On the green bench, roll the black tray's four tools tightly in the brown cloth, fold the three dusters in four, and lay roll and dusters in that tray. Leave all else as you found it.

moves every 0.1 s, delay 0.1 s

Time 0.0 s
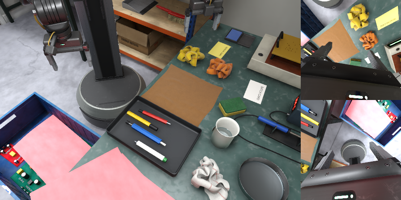C552 R429628394500600500401500483110e386587457 L550622441500600500599500517110e576527489

hold
L499500499
L497500497499502500500
L494501493497505500500
L491503488496507501500
L487503483494510501500
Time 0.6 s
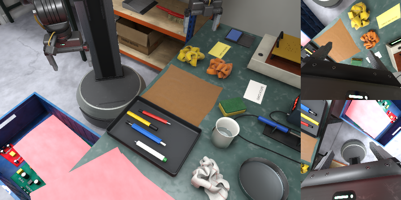C552 R429628394500600500401500483110e387587456 L548622439500600498599500514110e575528488

L483503478493513500500e495510494
L478503473491516500500e493514493
L474504470489518500500e492514492
L470502467487519499500e492515492
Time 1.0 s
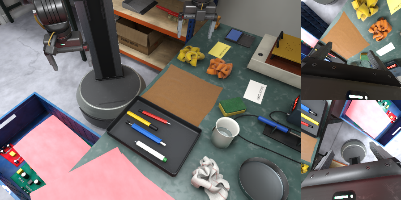C552 R429628394500600500401500483110e387587456 L540624428497599486600502491110e572533484

L465501464486520499500e490518491
L463499463485521498500e488520491
L460497461483522497500e487521492
L458495461482521496500e486523493
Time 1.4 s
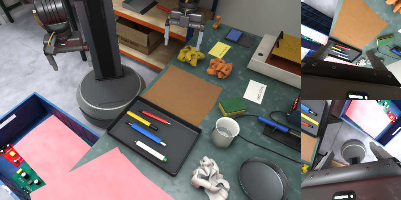C552 R429628394500600500401500483110e387587456 L524624413492594468592495462110e567541480

L457492461481521494500e483526493
L457489463481519492500e482528495
L459487465481517491500e480530497
L462485468482515490500e479531499
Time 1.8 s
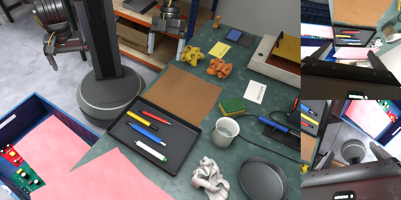C552 R429628394500600500401500483110e387587456 L506620397487584447576473440110e559553477

L467484471483512489500e478531501
L472484475484510488500e476532503
L478485480487507487500e475532506
L483487485490504486500e472533507
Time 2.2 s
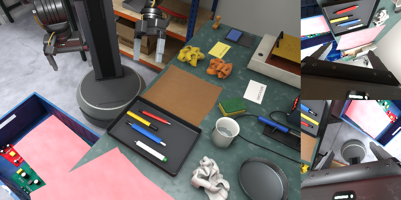C552 R429628394500600500401500483110e387587456 L494615386489572432560450437110e552562478

L490490491493502485500e472531509
L496495496496501485500e471530512
L501499501500500486500e470529513
L504504507504499487500e470528514
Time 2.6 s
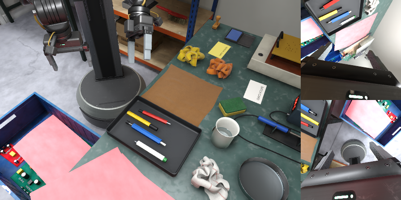C552 R429628394500600500401500483110e387587456 L489611382501566425543432441110e536579483

L506509513507499488500e470525515
L508514518510499489500e471522516
L508518523513499491500e472519516
L507520526515500493500e474517516
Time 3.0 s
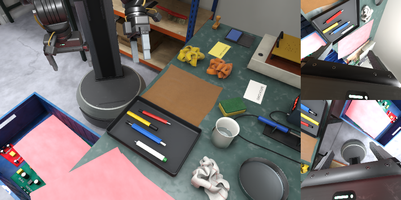C552 R429628394500600500401500483110e387587456 L492615388514574434531433432110e523590490

L506522529516502495500e475515516
L504523532516503497500e477513517
L502523534516503499500e478511517
L500522534515503501500e480509516
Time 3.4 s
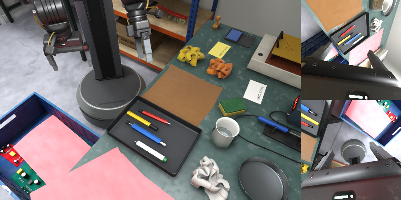C552 R429628394500600500401500483110e387587456 L494625401516586452525450417110e512596498

L498521533514504502500e481507515
L496519531513504503500e483506513
L495516528512504503500e485505511
L495515526511504503500e487505510
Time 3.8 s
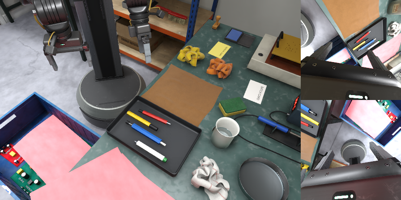C552 R429628394500600500401500483110e387587456 L493633413511594468522466408110e505598504

L496511521508504504500e489503509
L496509518506503504500e491502507
L496506513505502503500e493501505
L497504509504501501500e496501503
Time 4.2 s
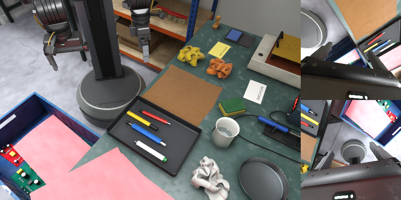C552 R429628394500600500401500483110e387587456 L491638424504598481517480403110e499600508

L499502504e499501502
Le500500501
hold
hold
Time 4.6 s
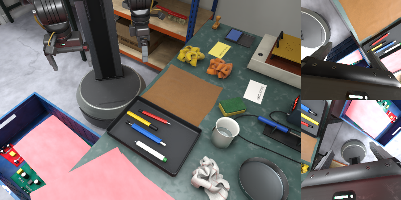C552 R429628394500600500401500483110e387587456 L491639425503598483517483403110e499600509

hold
B501500502
B505500509
B512500521
B519501533
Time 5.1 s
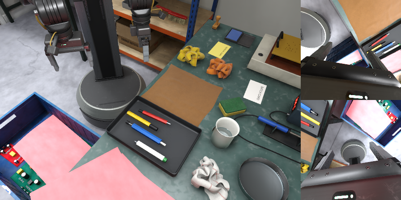C552 R433627392500600500402500480110e389587453 L494639425504598483520482404110e500600509

R502501498 B525501543
L502501499 B531501551
R502501499 B536502559
R501500500 L501500501 B540502569
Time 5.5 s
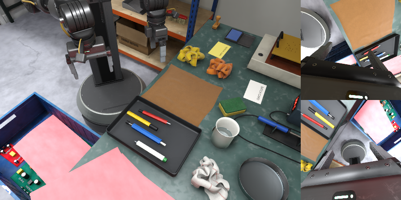C552 R457628383500600500406500466110e404587437 L512639424506598484534483408110e505600508

B543503574
B545503577
B546503578
B546503577
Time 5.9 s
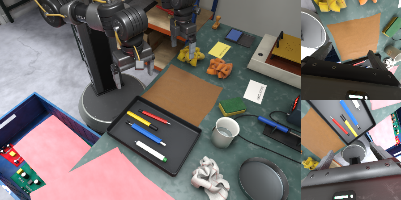C552 R490628376500600500415500448110e424587421 L536639428509598485551483416110e511600509

R500499501 B546503578
B544503574
B540503569
B537503563
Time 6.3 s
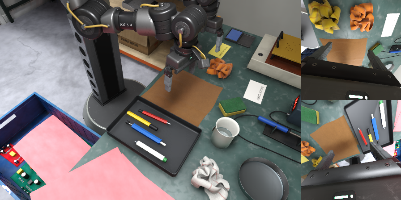C552 R532628378500600500431500428110e461587403 L564639440513599488571483432110e520600512

B532502553
R498499501 B527502543
B520501533
L498499500 B514501523
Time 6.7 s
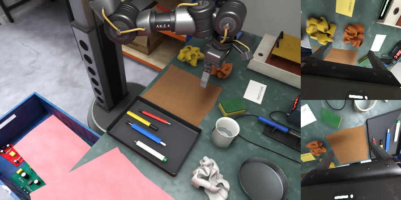C552 R554628383500600500440500420110e477587399 L577639448514599490579483441110e523600514

R498499500 L498499499 B507501512
R497499499
hold
hold
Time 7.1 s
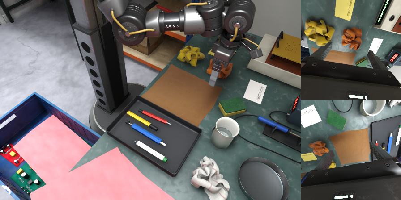C552 R558628384500600500443500418110e483587397 L579639450514598490581483444110e525600514

hold
hold
R494503494500500500493 B500500500
R486507489500500500486
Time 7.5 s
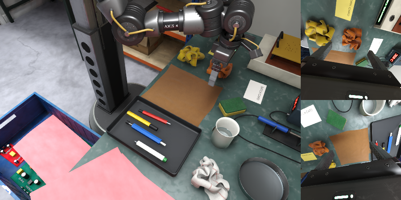C552 R557628383500600500443500418110e482587397 L579639450514598490581483444110e525600514

R481510484
R479511482500500500489
R477512480e480510499
R476514479500500500493e479510502
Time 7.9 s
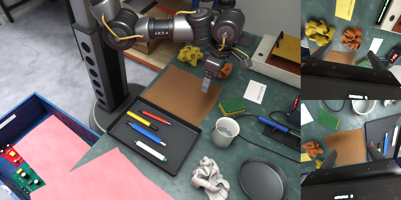C552 R548633375500600500443500418089e475591396 L579639450514598490581483444110e525600514

R474514478
R471515476500501500493
R470516474
R470516474500500500493
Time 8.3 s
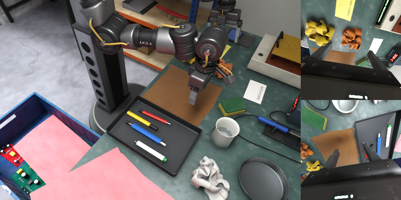C552 R536639365500600500442501418075e465595396 L579639450514598490581483444110e525600514

R470516474
R470516474499500500493
R470516474
R469516474500500500493
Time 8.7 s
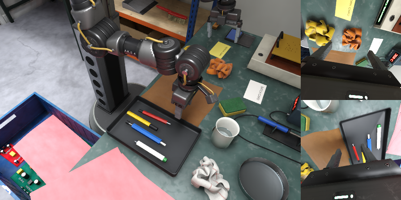C552 R523646354500600500443500418062e457597395 L579639450514598490581483444110e525600514

R470516475
R472516475500500501493
R473515477
R475513478499500500493
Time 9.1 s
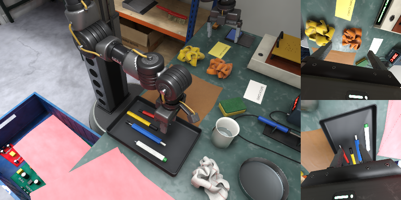C552 R512652345500600501443500418048e453598395 L579639450514598490581483444110e525600514

R477512480
R478511482500501500493
R481510484
R485508487
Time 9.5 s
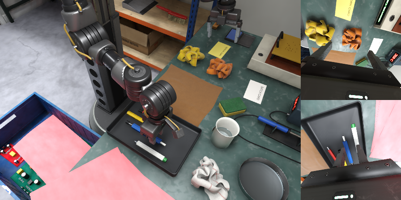C552 R502657337500600501442501418034e450599394 L579639450514598490581483444110e525600514

R491505493
R497501497
hold
hold
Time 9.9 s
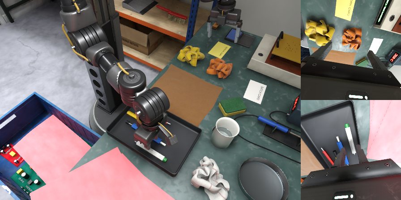C552 R499659334500600501442500418034e449599393 L579639450514598490581483444110e525600514

R500510500499499500497
R499519499
R498522498
R499520498500500500496
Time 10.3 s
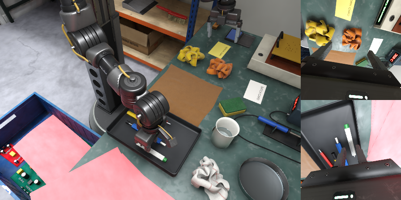C552 R498666333500600500443500418031e449599393 L579639450514598490581483444110e525600514

R499517499500499500500
R499515500
R500513500
R500511500
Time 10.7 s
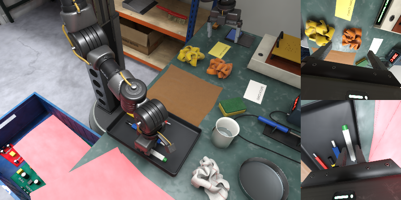C552 R498673333500600500444500417026e450598391 L579639450514598490581483444110e525600514

R500510500
R500510500
R500509500
R500507500
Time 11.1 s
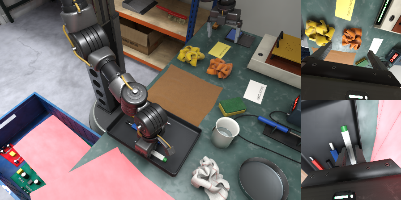C552 R498677333500600500444500417027e451598390 L579639450514598490581483444110e525600514

R499506500
R500504500
R500502500
hold
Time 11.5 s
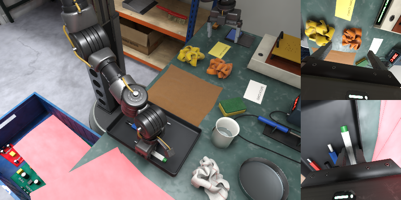C552 R498679333500600500444500417026e451598390 L579639450514598490581483444110e525600514

hold
hold
R500500500500500500495
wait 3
R500500500500500500495
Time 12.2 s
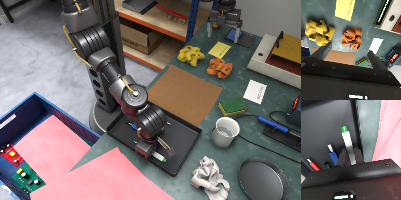C552 R498679333500600500444500417021e451598390 L579639450514598490581483444110e525600514

hold
R500500500500500500495
hold
R500500500500500500495
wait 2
R500490501
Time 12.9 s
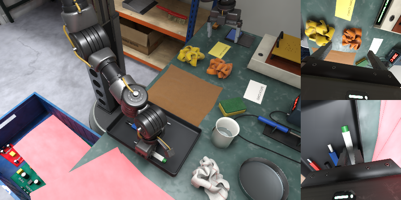C552 R498679333500600500444500417019e451598390 L579639450514598490581483444110e525600514

R500479501
R500476501
R500479501
R501483501
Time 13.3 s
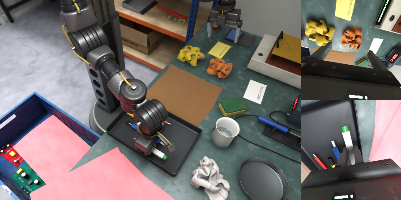C552 R498671333500600500444500417019e450598392 L579639450514598490581483444110e525600514

R502487502500499500500
R503491505500492500500
R505494508500485500500
R509496514500482500500
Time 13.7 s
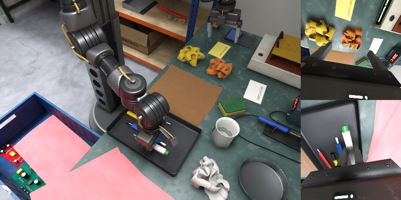C552 R500665335500600500453500412019e448599393 L579639450514598490581483444110e525600514

R513496520501482500500
R517497525501482500500
R519497528500482500500
R521497532500482500500
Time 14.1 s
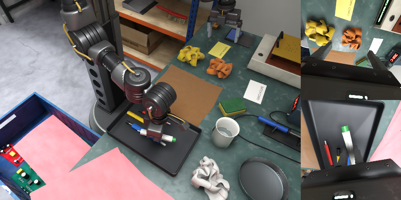C552 R507664345500600500479500402019e449599396 L579639450514598490581483444110e525600514

R521498533500482500500
R522498533500482500500
R522499532501482500500
R522499532501482500500
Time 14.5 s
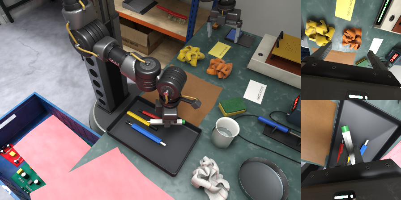C552 R516663359500600500506500400019e450599399 L579639450514598490581483444110e525600514

R521499531500482500500
R519500529500483499500
R520501529501483499500
R521503530501484500500
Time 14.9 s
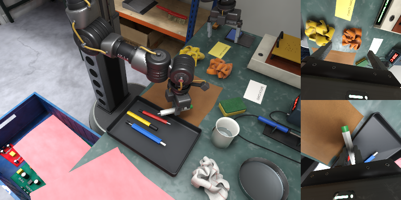C552 R525663372500600500532500405019e454599401 L579639450514598490581483444110e525600514

R522505532500484500500
R523506534500483500500
R523506533500483500500
R522507531500484499500
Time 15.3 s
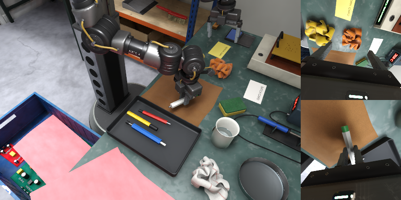C552 R535666386499600500554500416019e461597401 L579639450514598490581483444110e525600514

R519508529501484499500
R517509526501484500500
R515508521500484500500
R510508514500484500500
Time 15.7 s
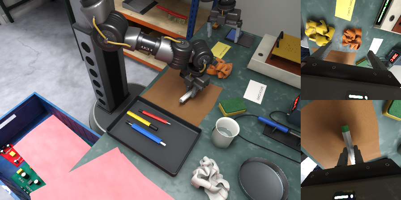C552 R543670397500600500573500431019e469594401 L579639450514598490581483444110e525600514

R506508509500485500500
R503507505501491499500
R500507502
R500507500500500500500
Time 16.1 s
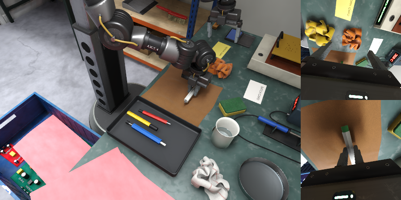C552 R544673400500600501582500442019e472593400 L579639450514598490581483444110e525600514

R500506499
R500506500
R500507500
R500508500
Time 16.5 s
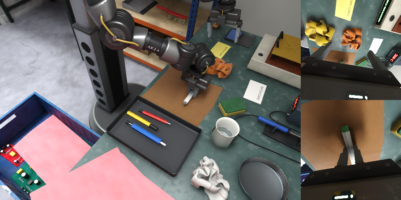C552 R544676400500600500582500442019e473592399 L579639450514598490581483444110e525600514

R500507500
R500504500
hold
hold
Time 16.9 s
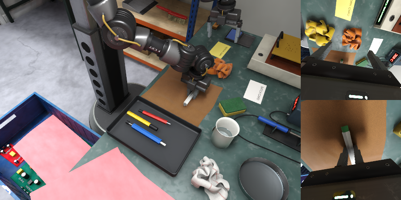C552 R545678400500600500581500442019e474592399 L579639450514598490581483444110e525600514

R500501500
R500503500
hold
R500500500
hold
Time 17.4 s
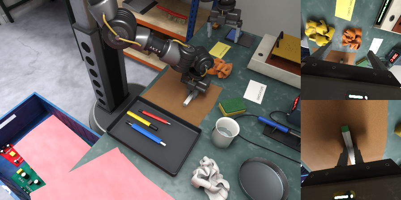C552 R544679400500600500581500442019e475592399 L579639450514598490581483444110e525600514

hold
hold
R500501500
R500502500
hold
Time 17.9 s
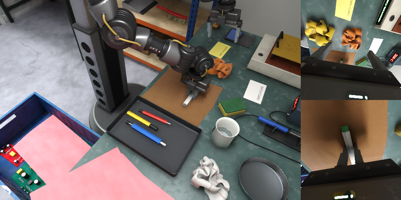C552 R544679400500600500581500442019e475592399 L579639450514598490581483444110e525600514

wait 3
R500500500500500500511
R500499500
hold
hold
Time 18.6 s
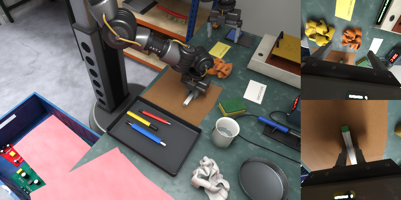C552 R544679400500600500581500442030e475592399 L579639450514598490581483444110e525600514

hold
R500490500
R500480500
R499479500500500500503
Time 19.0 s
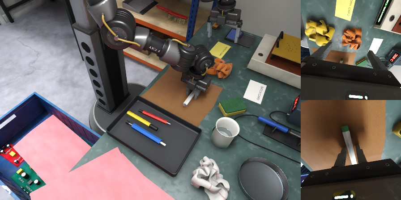C552 R545675399500600500582500442030e473593399 L579639450514598490581483444110e525600514

R498483499500501500500
R497487496500507500500
R494491493500514500500
R489493490500517501500
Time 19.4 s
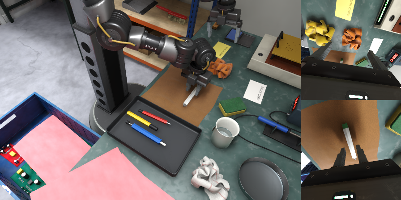C552 R543669398500600500575500434033e469594401 L579639450514598490581483444110e525600514

R485493486500517501500
R482494482500517500500
R480494479500517500500
R477495476500518500500
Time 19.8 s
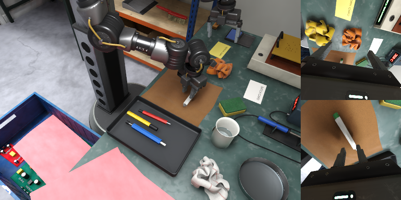C552 R536666391500600500556500417033e461597402 L579639450514598490581483444110e525600514

R476496475500518500500
R475497476500517500500
R475497476500517500500
R476498477499517501500
